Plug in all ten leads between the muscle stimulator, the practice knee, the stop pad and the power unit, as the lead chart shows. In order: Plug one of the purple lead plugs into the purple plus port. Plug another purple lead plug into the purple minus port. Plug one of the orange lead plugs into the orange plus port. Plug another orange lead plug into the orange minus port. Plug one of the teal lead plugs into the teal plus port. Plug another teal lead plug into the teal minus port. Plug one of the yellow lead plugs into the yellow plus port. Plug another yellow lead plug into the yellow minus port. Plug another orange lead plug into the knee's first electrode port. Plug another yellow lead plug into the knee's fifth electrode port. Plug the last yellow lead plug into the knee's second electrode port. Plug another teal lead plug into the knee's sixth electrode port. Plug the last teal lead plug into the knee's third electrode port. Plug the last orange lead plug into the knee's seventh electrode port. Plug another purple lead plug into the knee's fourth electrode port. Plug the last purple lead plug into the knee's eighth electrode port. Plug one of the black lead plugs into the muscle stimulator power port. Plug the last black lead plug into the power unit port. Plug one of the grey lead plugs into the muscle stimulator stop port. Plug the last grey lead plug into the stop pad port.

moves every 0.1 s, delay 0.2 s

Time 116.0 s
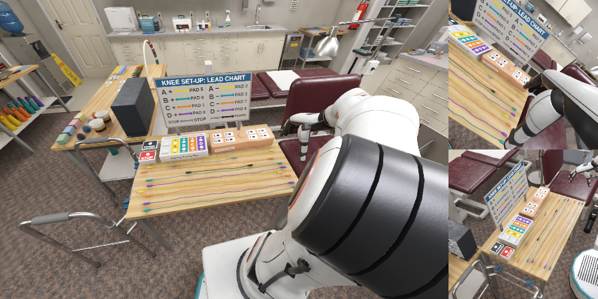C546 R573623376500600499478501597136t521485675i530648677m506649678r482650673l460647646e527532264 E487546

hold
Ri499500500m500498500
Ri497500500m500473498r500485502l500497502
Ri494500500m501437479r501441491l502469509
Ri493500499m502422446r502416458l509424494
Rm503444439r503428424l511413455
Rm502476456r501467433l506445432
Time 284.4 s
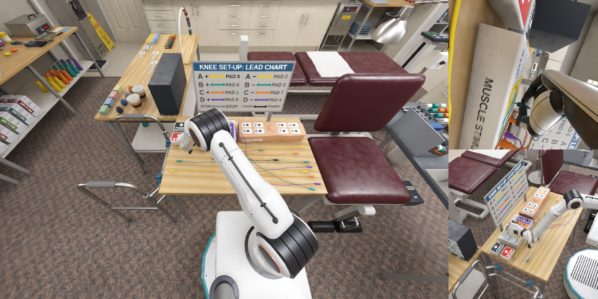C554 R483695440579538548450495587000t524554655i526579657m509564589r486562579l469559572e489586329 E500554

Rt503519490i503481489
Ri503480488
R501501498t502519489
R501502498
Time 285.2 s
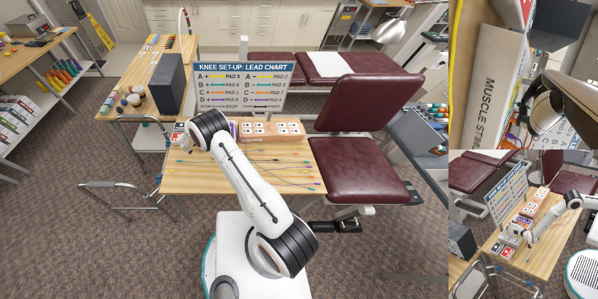C554 R483695440579538548450495587000t524554654i526579657m509564589r486562579l469559572e489586329 E500554

hold
hold
hold
Rt503516491i504484490m500500502r500499502l501499502
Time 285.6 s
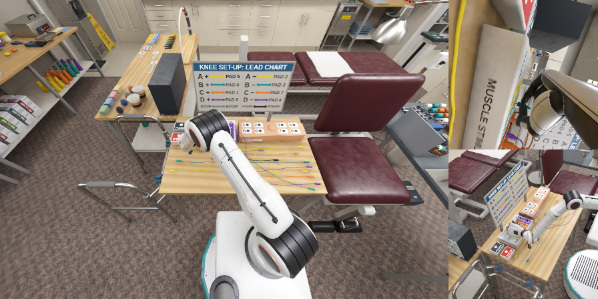C554 R483696440579538548450495587000t524554654i526579657m509564589r486562579l469559572e489587329 E500554

Rt501506496i501494496m500500503r500497506l501498505
Rt500496500i498503499m500498512r500498508l501498507
Rt500493500i492506499m500500511r500497511l501497509
Rt501492501i497506500m500500509
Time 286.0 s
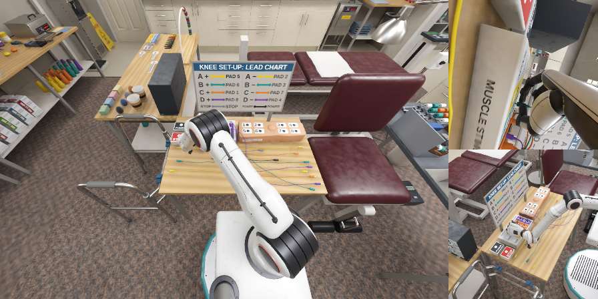C555 R483696440579538548450495587000t524555654i531580657m509564591r486560583l469558575e489587329 E500554

R501498500t500495500m500499505r500498505l501499505
Rt500499500i499501500m500499504r500500502
Ri500499500
R501495500500499501500i500499500r500500501
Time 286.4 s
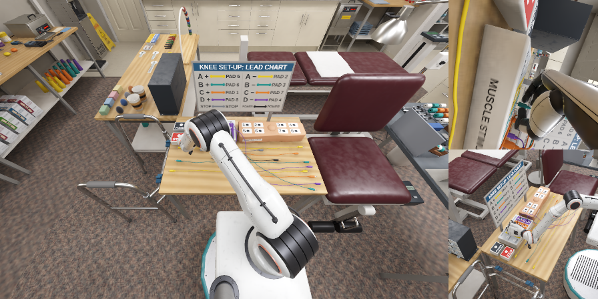C554 R483696440579538548450495587006t524547654i525586657m509562603r486557593l470555584e489587329 E500554

R501489502
R501485503501499501500
R501486501501499501500
R501491499
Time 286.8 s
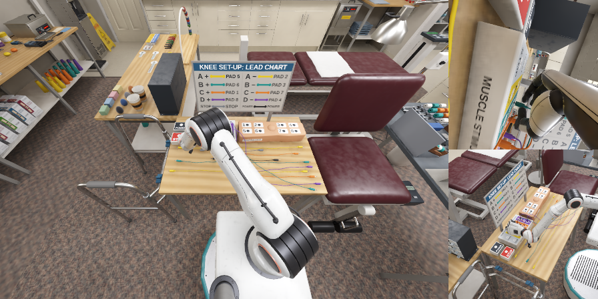C554 R483695440578539548449495586005t524548654i525586657m509562605r486557594l470555584e490585329 E500554

hold
R501499499
hold
Ri500498500
Rt500504500i501495500
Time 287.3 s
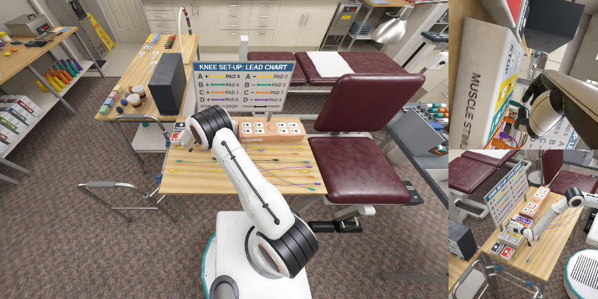C554 R483691441578539549449494586005t524548654i525586657m509562605r486557594l470555584e491582328 E500554

Ri501495500
Rt500504500i501494499
Rt500503500i500495499
Rt500503500i500495500
Rt500503500i500496500
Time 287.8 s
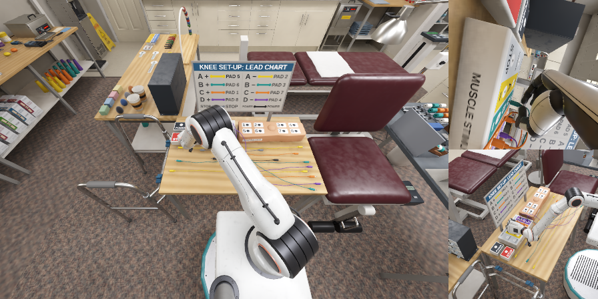C554 R483691441578539549449494586000t524552654i526580657m509562605r486557594l470555584e490583328 E500554

Rt500504500i501495500
Rt500499500i500498500
Rt501503498i501496498m500500499r500500499l500500499
Rt501504498i501495497m500500498r500500497l500500498
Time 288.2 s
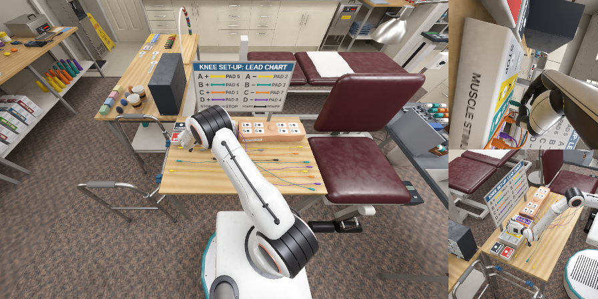C554 R483691441578539549449494586000t524555655i527576657m509562605r486557594l470555584e490583328 E500554

Rm500500497
Rt500504499m500500497r500501497l500501498
hold
Rt500505498m500500498r500501498l501501498
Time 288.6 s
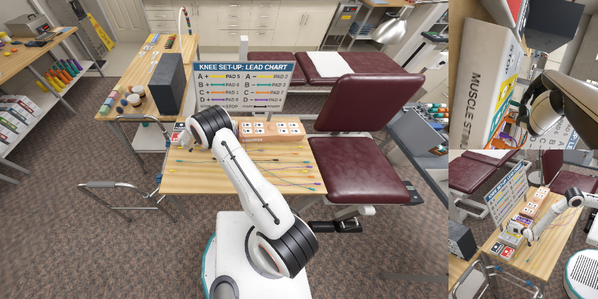C554 R483691441578539549449494586000t525554654i527575656m509562603r486557591l470556582e490582328 E500554

Ri500495498m500500498
R501500499
R500501498t501506497i501494497m500500498r499500498l500500499
R500503498
R501506498t502508496i502493496m500500498l500500498
R502508497
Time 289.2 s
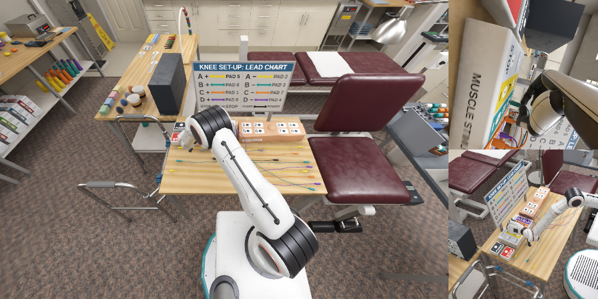C554 R483691441578539549449494586000t524555655i526574657m509562600r486558589l470557580e490583328 E500554

R502510495t502509496i501491495r500501498
R502512494
R503511495t503510495i502490494m500500498l501500499
R504508498
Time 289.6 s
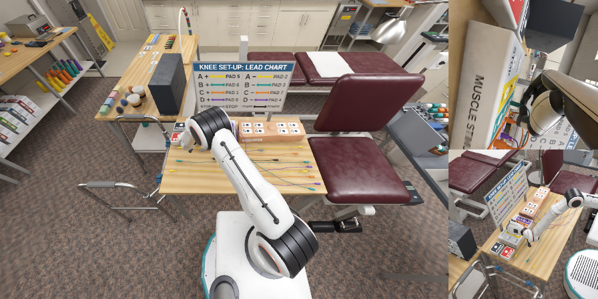C554 R482692441578539550448493585000t523555655i527575657m509562598r486558587l469557579e490584328 E500554

R504509498t503511495i502489494r500501498l500501499
R504509496
Rt503512494i502487493m500501499l500501499
hold
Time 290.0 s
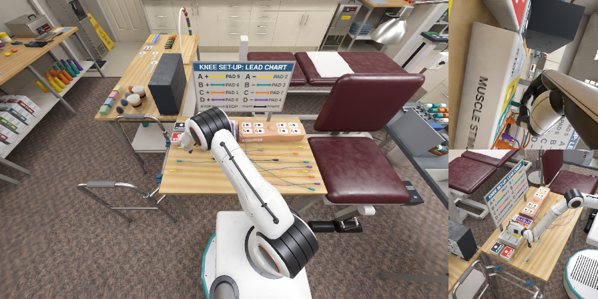C554 R482693441578538550448493585000t523555654i527575657m509562596r486559586l470557578e489585329 E500554

Rt503513493i503486492m500501498r500500499l501500499
hold
Rt503514493i503485491r500501498l500500499
R503506498t502511494i501488493m500499501r499500500l501500500
R502501500t501503497i499497496m500499506r500498504l500499502
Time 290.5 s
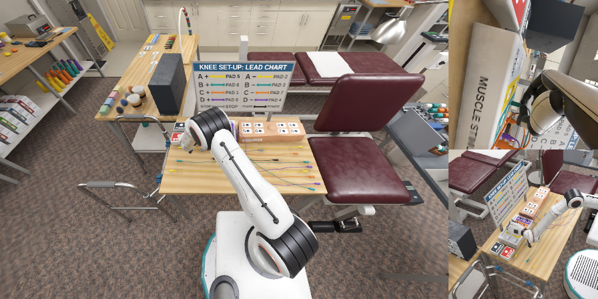C554 R482693440578538550448493585000t523556654i527576657m509563594r486559584l469558576e490584329 E500554

R496496496t501496500i498506499m499500509r500499506l501496505
R487491489t502494500i499509499m499501506r500499505l501497505
R478486479499500504500t501493501i499509501m499501505l501498504
R476485472498502509500t500496501i499504501m500500503r500500503
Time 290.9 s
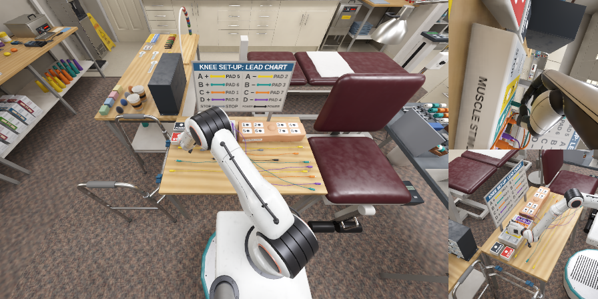C555 R482693440578539549449494586000t524555654i526576656m509562599r486558587l469556578e489584328 E500554

R479487471497504513500r500500503l501500502
R485492475496505515500m500499502r500500503
R488494479495506517500r500500503l500501502
R489495480495506517500r500499502
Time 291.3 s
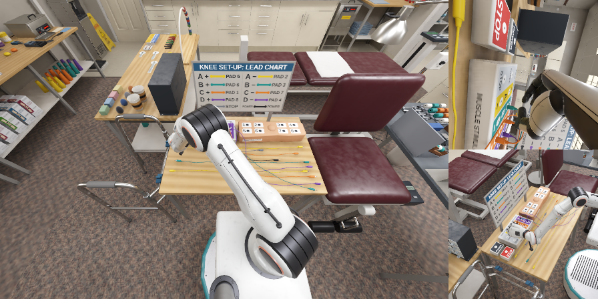C554 R472688429573549547451490587003t525549655i525585657m509563604r486558591l470554582e487575321 E500554

R490496479495506517500
R490497479495506518500
R490497479496505518500
R490497479496505517500
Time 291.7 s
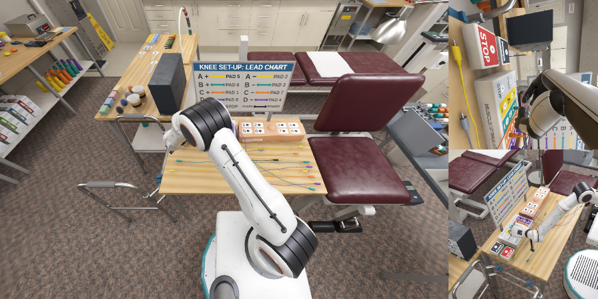C554 R466687420562569538461485591003t525549655i525585657m509562605r486557594l469555584e489567315 E500554

R490498479495505517500i501499500
R490499479495505517500
R490499479495505517500
R490499479495505518500i499500500
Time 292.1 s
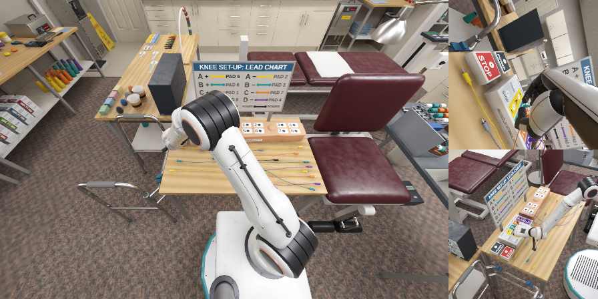C554 R460688411544585529473482595003t525549655i525584657m509562605r486557594l469555584e493559311 E500554

R491500479495506518500
R491501479495505517500
R490502479496505517500
R491502480496505517500
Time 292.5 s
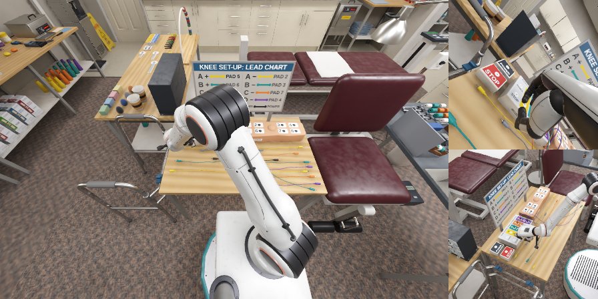C554 R454688401522595520485483597003t525549655i525584657m509562605r486557594l469555584e496553307 E500554

R491503480496505517500
R492504481496504516500
R492504482496504515500
R493505483496504514500i501500500
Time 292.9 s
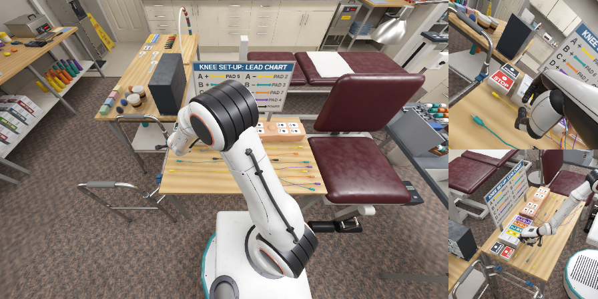C554 R448690392498599514497486599003t525549655i525584657m509562605r486557594l469555584e499549304 E500554

R494506485496503512500m499500500
R495506487497503511500
R496506489497503511500i499500500m500500501
R496507489497502510500m501500500
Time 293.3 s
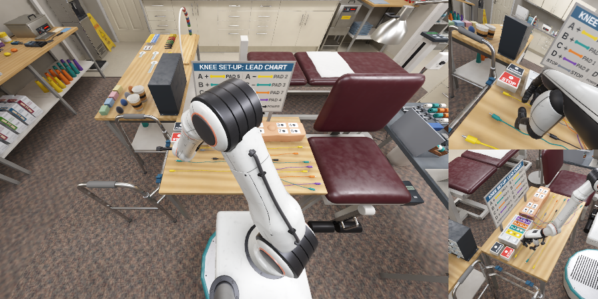C554 R443693384478597509505492600003t525549655i526584657m509562605r486557594l469555584e500548303 E500554

R496509491498502510500
R496512491498503509500
R497517492498503508500
R498520493499502507500
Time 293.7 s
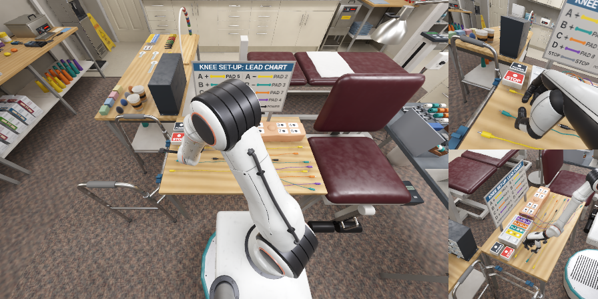C554 R440696380464593507510496599003t525549655i525584657m509562605r486557594l470555584e499549304 E500554

R500521495499501505500
R500518498
R500511500
hold
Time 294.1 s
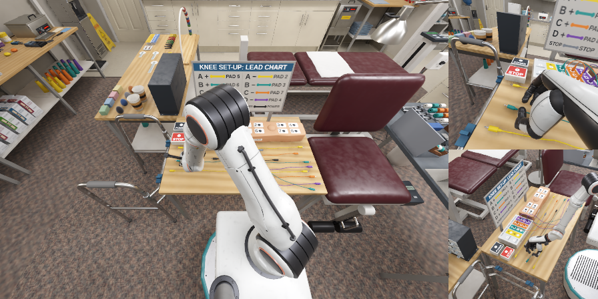C554 R438704377456589506513500599003t525549655i525584657m509562605r486557594l470555584e496555308 E500554

hold
hold
hold
R494506503
R486512507
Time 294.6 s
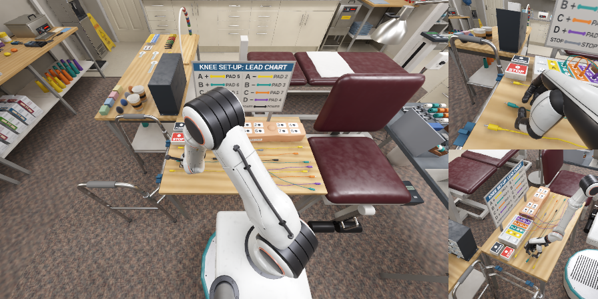C554 R438707377455589506513500599003t525549655i525584657m509562605r486557594l470555584e494557310 E500554

R483517509
R485517508
R491515504
R498511501
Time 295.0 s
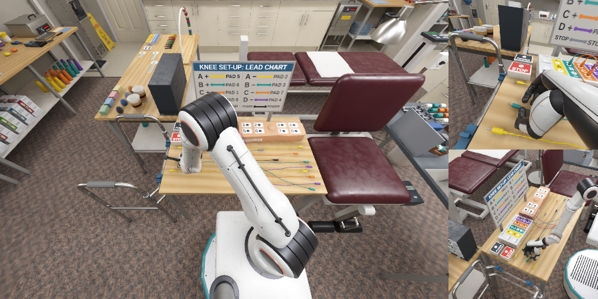C554 R433712380455589506513500599003t525549655i525584657m509562605r486557594l470555584e490562312 E500554

R501506500
hold
Rt499500500
hold
